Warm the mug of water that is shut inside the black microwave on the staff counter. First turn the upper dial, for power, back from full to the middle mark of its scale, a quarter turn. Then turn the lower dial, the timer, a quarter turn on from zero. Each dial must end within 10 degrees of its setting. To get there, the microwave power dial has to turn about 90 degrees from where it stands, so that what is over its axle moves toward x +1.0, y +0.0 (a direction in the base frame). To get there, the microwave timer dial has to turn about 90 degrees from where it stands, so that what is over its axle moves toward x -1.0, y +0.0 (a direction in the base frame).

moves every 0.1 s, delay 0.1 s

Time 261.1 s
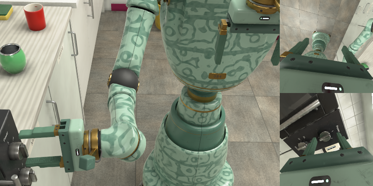C543 R437642357400503494496403524065e490657432 L557603386500600500400500500110e619565420

R494500500500505502500
R496500500500502501500
R497499500
hold
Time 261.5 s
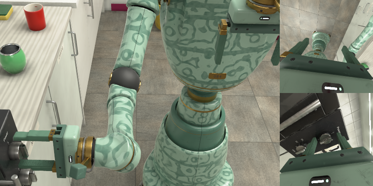C543 R434643357400500500500403524065e491653428 L557603386500600501400500500110e619565420

hold
R501500501500500500460
R501500501500500500460
R500500500500500500460
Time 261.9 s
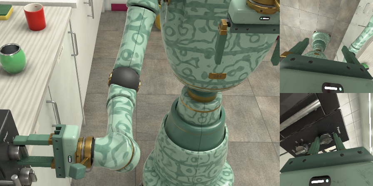C543 R434643357400500500500403524038e491653428 L557603386500600501400500500110e619565420

R500497501499500500490
R500497501501500500490 L501499501
R500497501513501500490
R500497501526501500500
R500497501539501500500
